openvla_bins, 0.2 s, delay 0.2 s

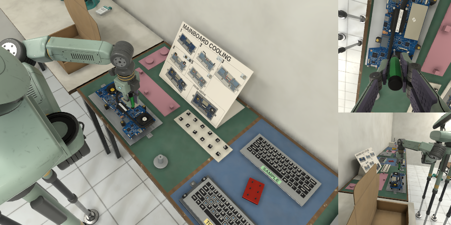R -154 -47 1052, 0 59 81, 58 -66 48, 20. Base. Camera 974, 0 -59 -81

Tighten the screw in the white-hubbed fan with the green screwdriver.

128 128 128 128 128 128 0 128 128 128
